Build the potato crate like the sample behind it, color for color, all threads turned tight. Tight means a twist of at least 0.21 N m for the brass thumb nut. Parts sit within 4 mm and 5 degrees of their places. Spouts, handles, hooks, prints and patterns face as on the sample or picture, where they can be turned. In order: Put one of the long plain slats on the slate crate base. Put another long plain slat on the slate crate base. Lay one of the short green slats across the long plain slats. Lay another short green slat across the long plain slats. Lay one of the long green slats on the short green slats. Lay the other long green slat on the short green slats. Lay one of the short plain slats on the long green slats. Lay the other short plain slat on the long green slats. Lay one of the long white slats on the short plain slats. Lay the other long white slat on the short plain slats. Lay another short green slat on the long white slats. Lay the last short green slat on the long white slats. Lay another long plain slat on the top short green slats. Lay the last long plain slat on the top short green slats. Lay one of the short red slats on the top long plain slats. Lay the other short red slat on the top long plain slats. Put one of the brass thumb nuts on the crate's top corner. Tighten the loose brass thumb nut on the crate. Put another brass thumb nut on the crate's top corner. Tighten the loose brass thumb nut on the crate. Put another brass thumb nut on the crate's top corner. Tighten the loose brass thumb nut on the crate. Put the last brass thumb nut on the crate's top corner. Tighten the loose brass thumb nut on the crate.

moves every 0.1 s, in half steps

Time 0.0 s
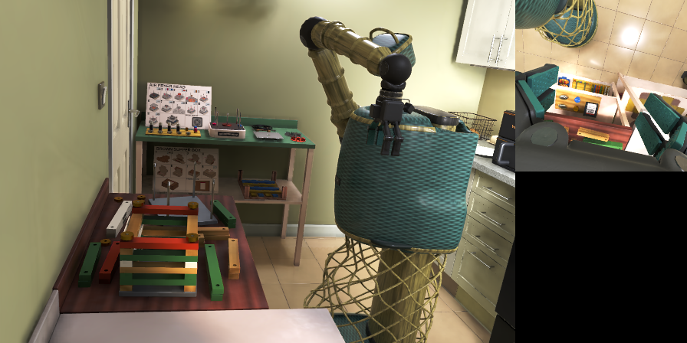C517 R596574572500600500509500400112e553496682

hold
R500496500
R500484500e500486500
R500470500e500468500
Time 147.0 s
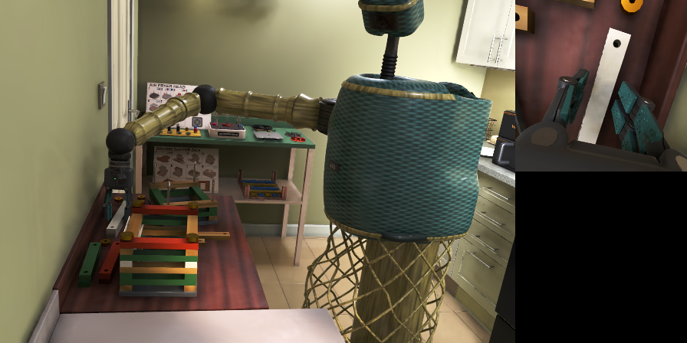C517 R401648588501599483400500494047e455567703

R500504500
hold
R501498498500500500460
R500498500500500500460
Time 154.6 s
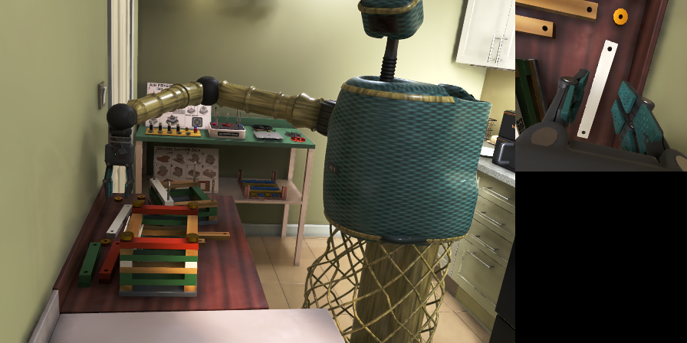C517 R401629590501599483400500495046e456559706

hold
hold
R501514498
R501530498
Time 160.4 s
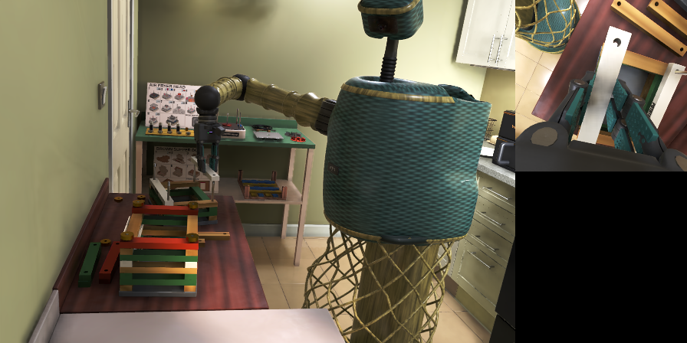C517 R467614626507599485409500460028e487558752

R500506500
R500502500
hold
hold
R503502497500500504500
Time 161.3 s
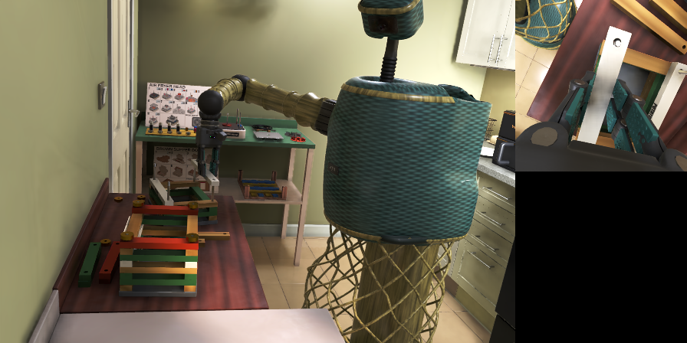C517 R467618626503599486409497459028e487559752

R497544501497500490500
R498544499
R500542500e498520499
R503534499
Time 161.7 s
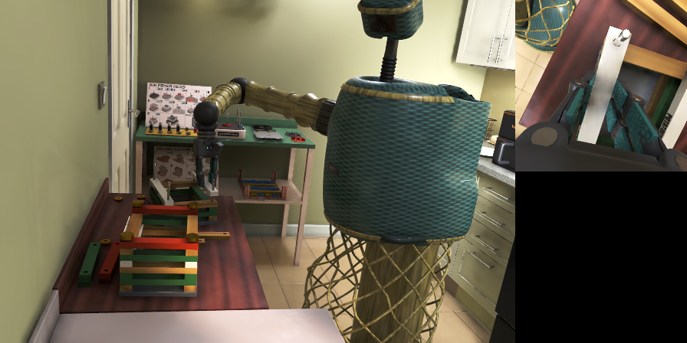C517 R467628626507599484409500459028e487562752

R502526501
R500516500
R501510498
hold
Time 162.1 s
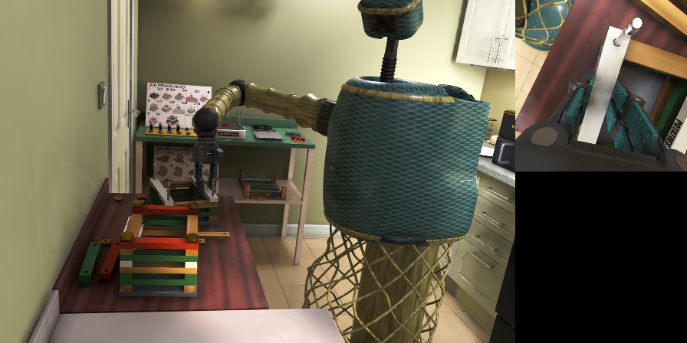C517 R467632626507599484409500459028e487564752

hold
hold
R500498500500500500511
hold
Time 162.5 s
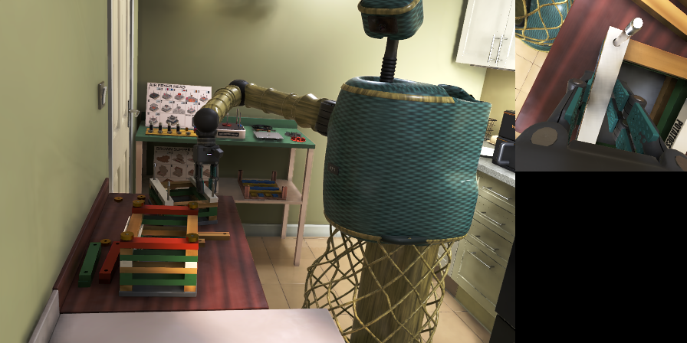C517 R467632626507598484409500459037e487564752

hold
hold
R501492498500500500496
R501478498
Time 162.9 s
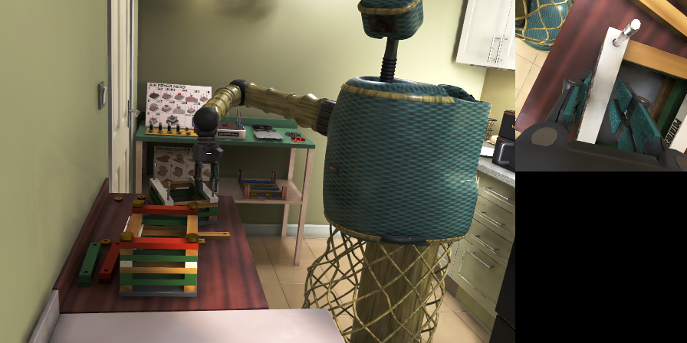C517 R467631626507598484409500459038e487564752

R500458496
R497436490
R489420477500502500500
R478418456
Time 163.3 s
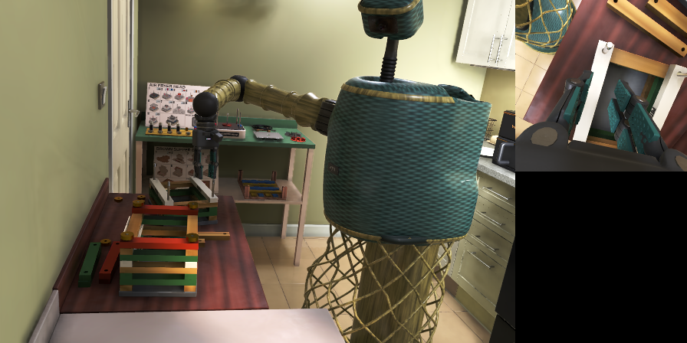C517 R465616623507598484408500460035e486559751

R465430434500504500500
R454452417499504502500e441472424
R449472408499506502500e437482412
R448484404499506502500
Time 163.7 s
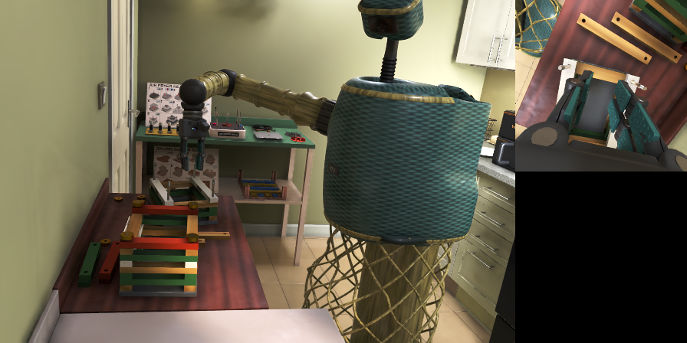C517 R454607605505598484407499464035e473552735

R448490404499506502500
R449494402499506504500
R447494401499506504500
R447494403499506504500e460492408
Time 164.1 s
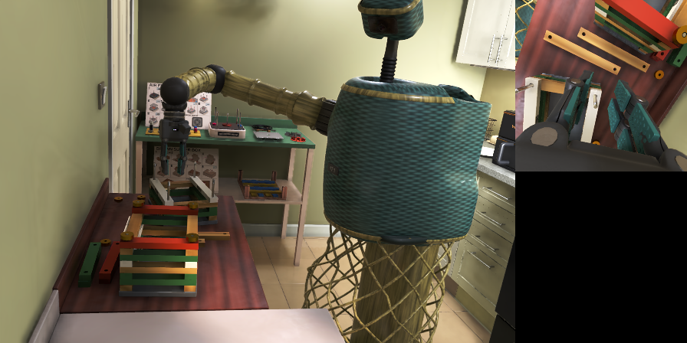C517 R442605583503599483405498468035e461548714

R448494404497506503500e464496408
R447494403497506503500e469494407
R447494403499506504500e472494404
R448494404499506504500
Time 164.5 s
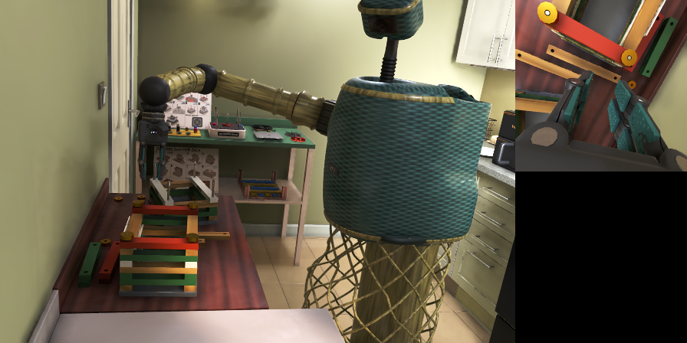C517 R430603562502598483404497472035e454546693

R447498403499506504500
R447506403498506506500
R448518406498506506500
R449532408499506504500
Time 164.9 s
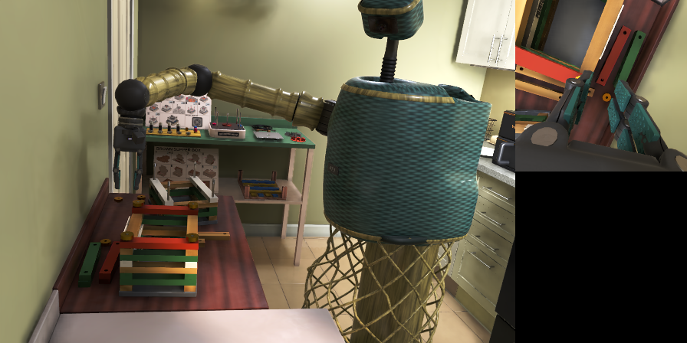C517 R419605541499598482403495476035e450546671

R449546413499506504500
R454558419498506506500
R461562432498506506500
R468560448499506504500e499540444
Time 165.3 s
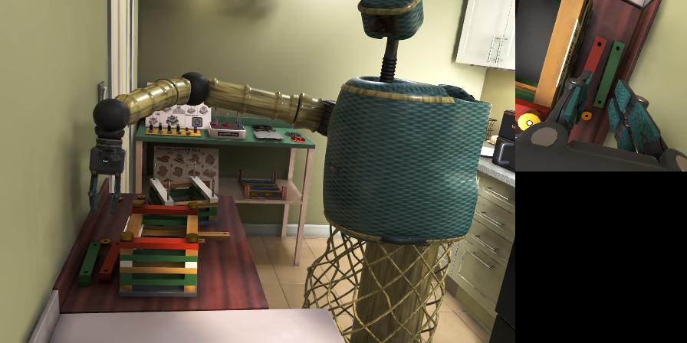C517 R409617525496598482402493480035e448551651

R477550464
R485538477499502504500
R490524488499502504500
R495514492
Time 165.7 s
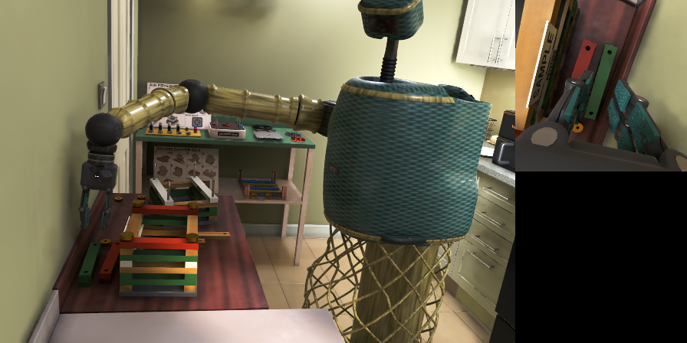C517 R406624520495598482402491482035e448557644

R498508495
hold
hold
hold
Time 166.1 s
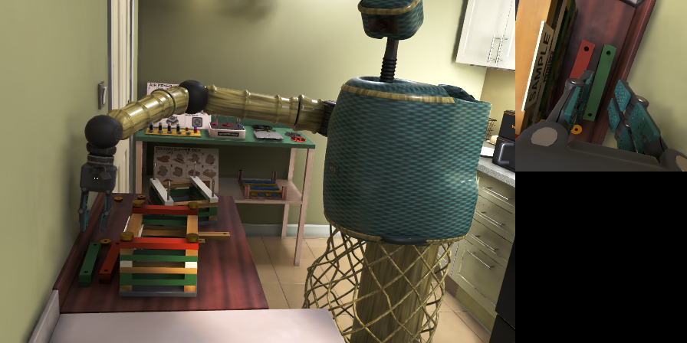C517 R406625520494598482402491482035e448557643

hold
R498514499
R496530499
R496552499
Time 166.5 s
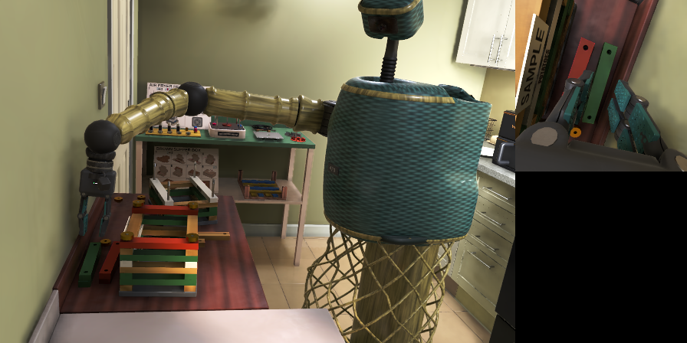C517 R405629519495598482402491482035e448559643

R494566498
R494570498
R494566498
R496550500
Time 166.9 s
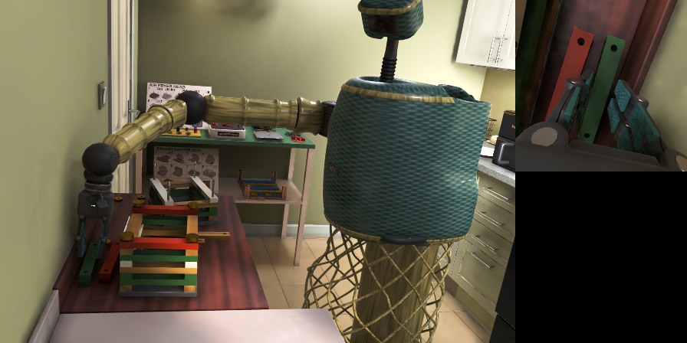C517 R404644519495598482402491482035e448566641

R497532501
R498518499
R501510498
hold
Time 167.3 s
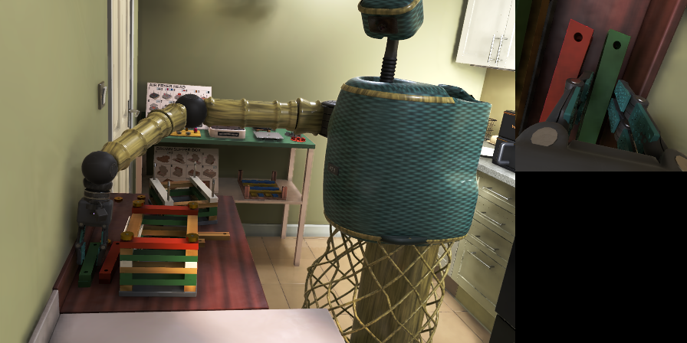C517 R403648519495598482402491482035e448569640

R500500500
R500500500500500500465
hold
hold
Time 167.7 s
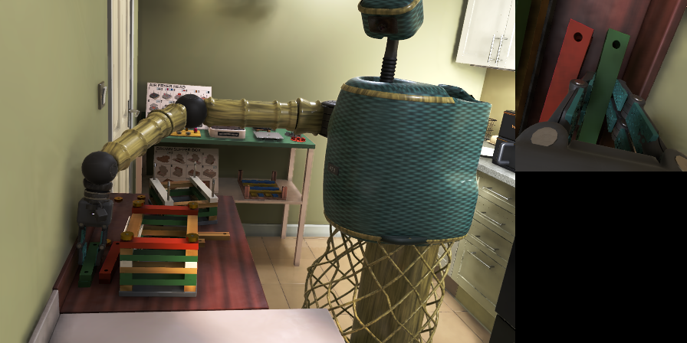C517 R403648519495598482402491482028e448569640

hold
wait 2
R500486500
R502470501
R502448505500502500500
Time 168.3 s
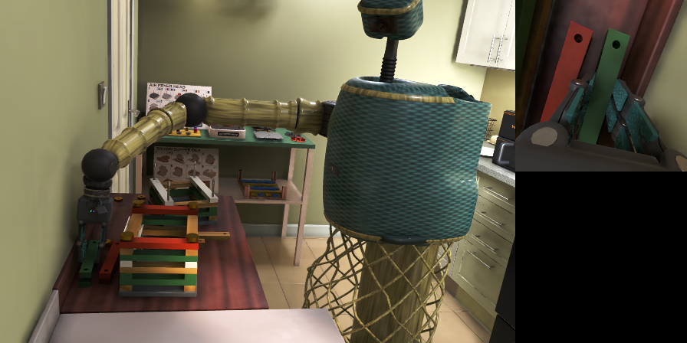C517 R403645519494598481402491482028e448568641

R504432512500506500500
R508420531500512500500
R513418552501518498500e497456561
R518428571501524498500
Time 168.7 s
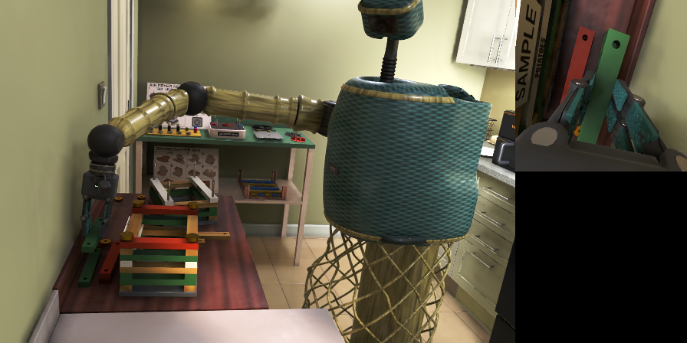C517 R405629526493598482401491490028e448558649

R520440582501528498500
R522450589501530498500
R525454593501530498500
R526458595501530498500
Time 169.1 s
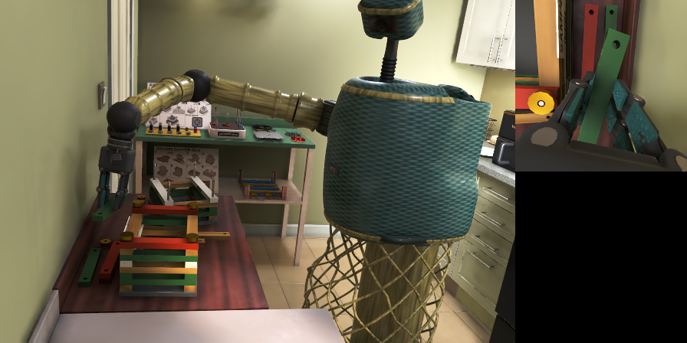C517 R410617544489598483401491512028e449549669

R526462597501532496500
R526470597501532496500
R525474599501532498500e521488593
R524478601501532498500
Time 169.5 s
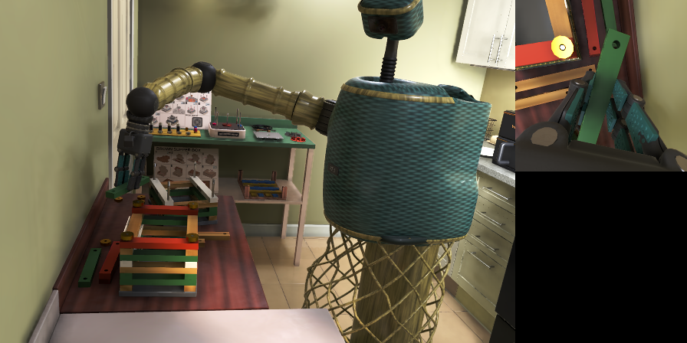C517 R416610566486598486407492536028e453544690

R526480602501532498500
R526484602501530498500
R526488602501530498500
R528490602503532499500e537504589
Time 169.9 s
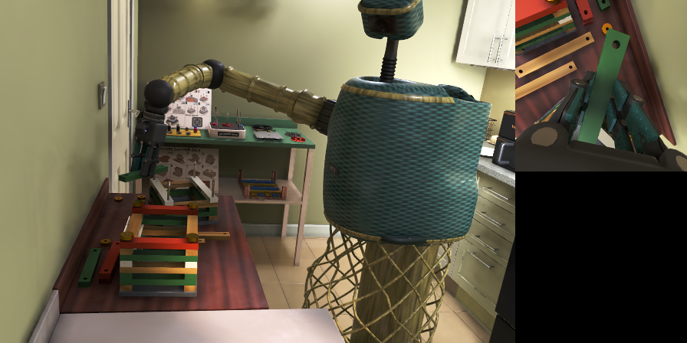C517 R422606588484598489418493556028e461542711

R528492602503532497500
R527498604501532496500
R526500602501530498500
R527502604501530498500
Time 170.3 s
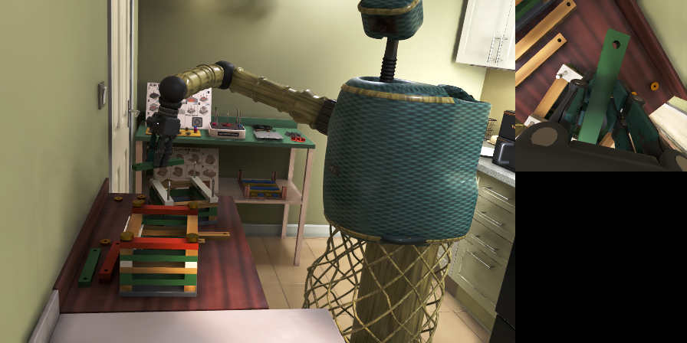C517 R428605610482598493433493574028e471545730

R528502602501530498500
R526504597501530498500
R523506588503526499500e551528568
R518504571502522501500
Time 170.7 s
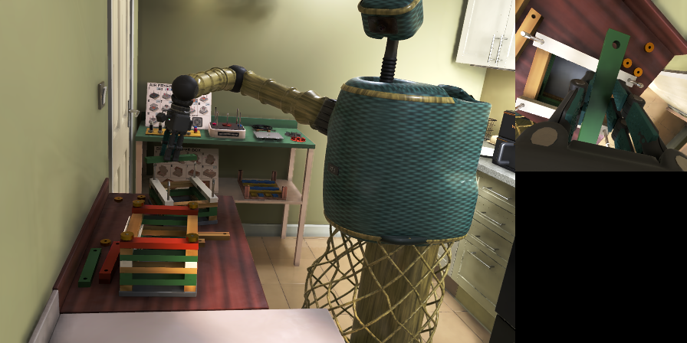C517 R434606631482598496450494587028e484549747

R515504557500516500500
R511504538501512498500
R508502524501508498500
R503500514502504501500
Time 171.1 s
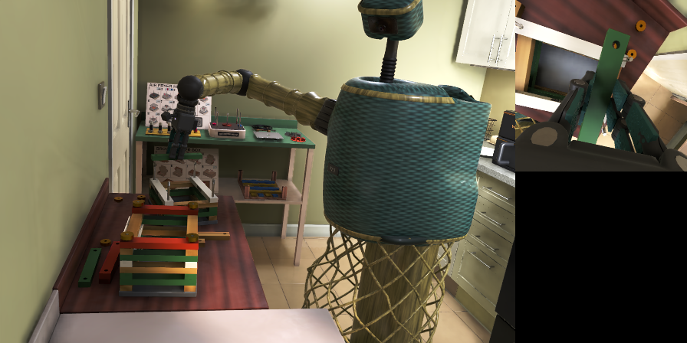C517 R437607641482598498459494591028e490553754

R503500510502502501500
R502500505500502500500
hold
hold
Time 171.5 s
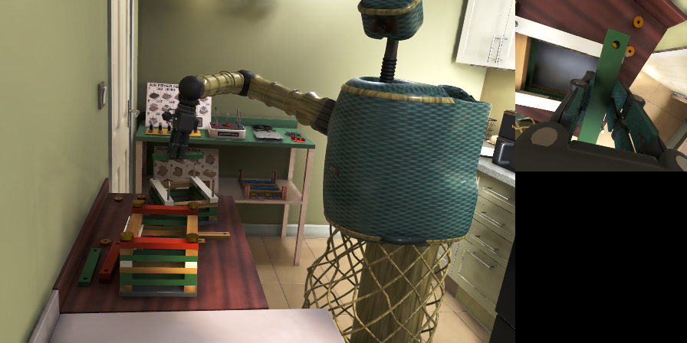C517 R437607642482598498460494592028e491553755

hold
R497500507
R491504518
R488508527
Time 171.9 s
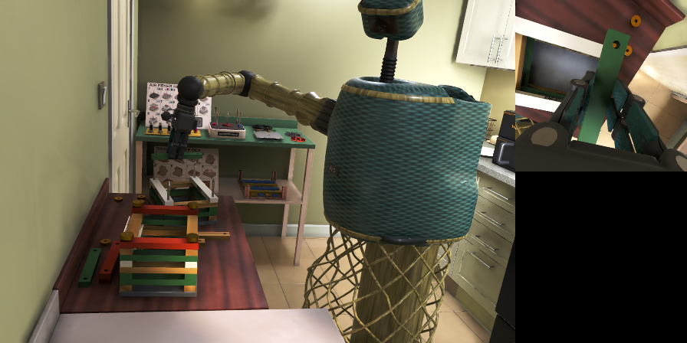C517 R436608645482598498460494592028e493554756

R486510531
R491514524
R496518511
R499520504
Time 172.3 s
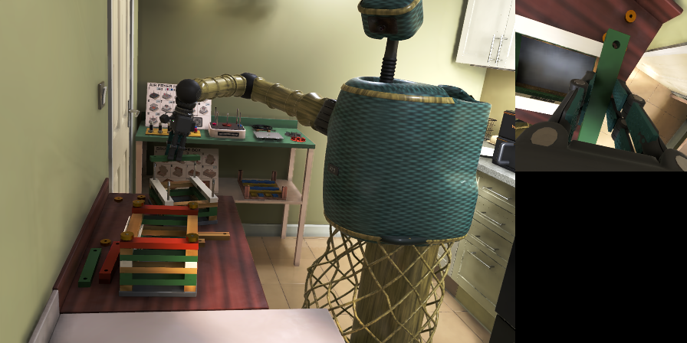C517 R434611650482598498460494592028e495556759

R500518500
R501514498
R501510498
hold
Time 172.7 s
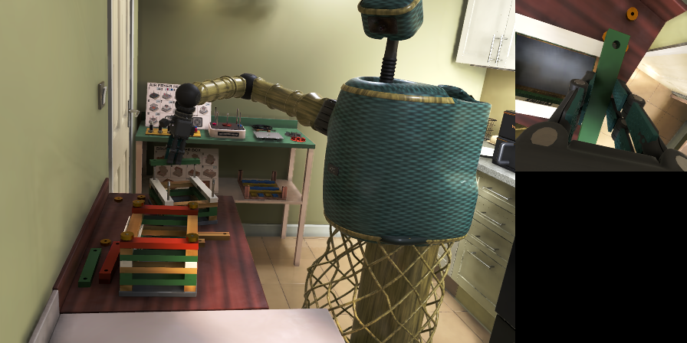C517 R434615650482598498460494592028e495557759

R503500499
hold
hold
R497502501498500495500
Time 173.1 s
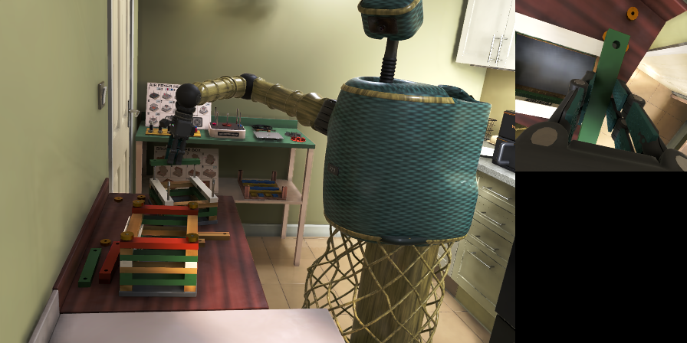C517 R434615650482598498460494592028e496557759

R496506500497500490500
R497518501
R500530500500500500500
R501542498502500505500
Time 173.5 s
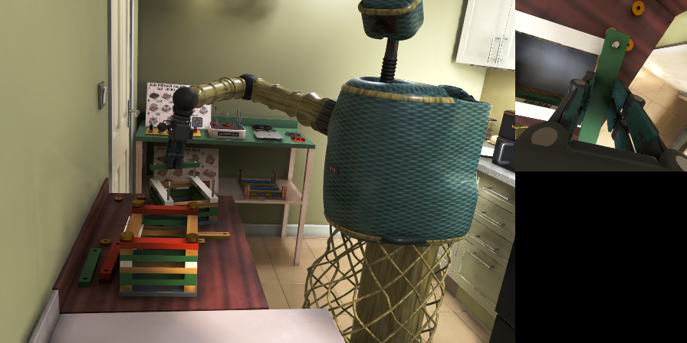C517 R434620650485599497460497592028e495558759

R503544499504500508500
R503538499502500505500
R503528499501500503500
R503518499
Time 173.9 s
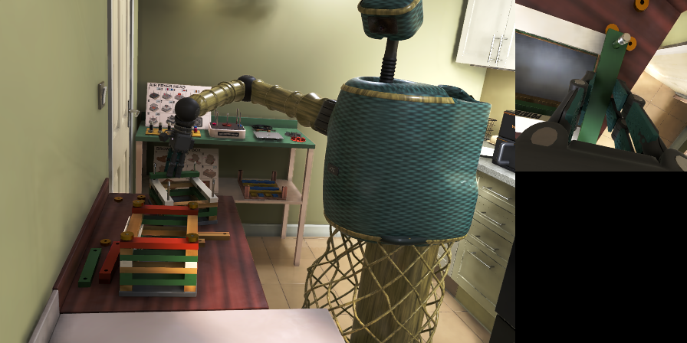C517 R434627650482598499460494592028e495559759

R501512498
hold
hold
R501500498500500500511
hold
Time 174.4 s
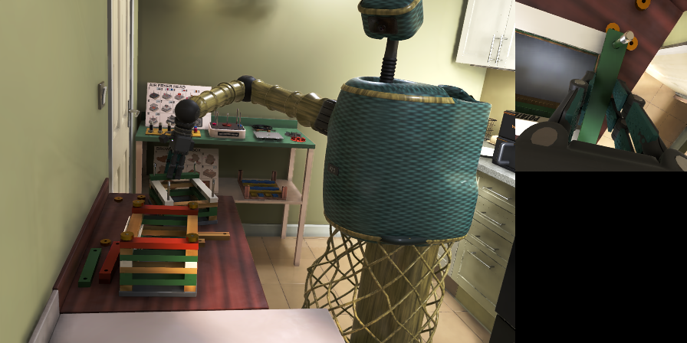C517 R434628650482598499460494592030e495559759

hold
hold
R502496501500500500495
R500486500
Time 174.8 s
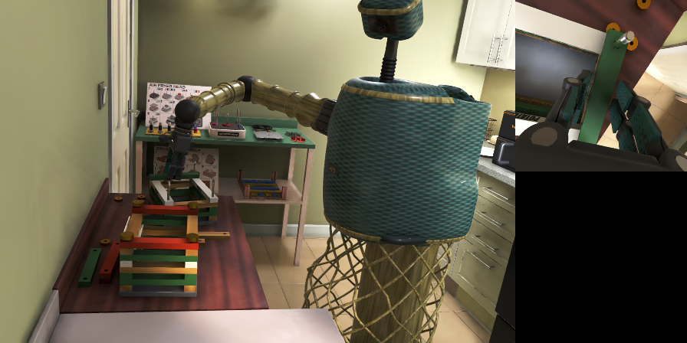C517 R434628650482598499460494592039e495559759

R501472498
R500450489500498500500e494494493
R498436478500494500500
R491442450500486500500
